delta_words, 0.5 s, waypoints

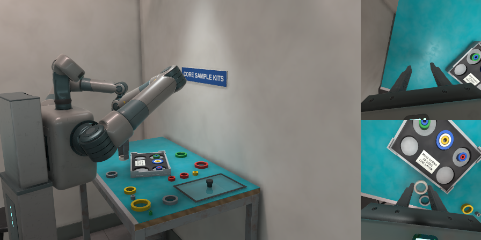R -294 532 1538, 0 100 0, 61 0 -79, 47. L -347 485 1846, 0 100 0, 84 0 -55, 64. Camera 612, 0 22 98, 100 1 0

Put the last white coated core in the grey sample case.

R right 138 down 2 near 26 tipaway 0 close 12 L left 1 cw 1
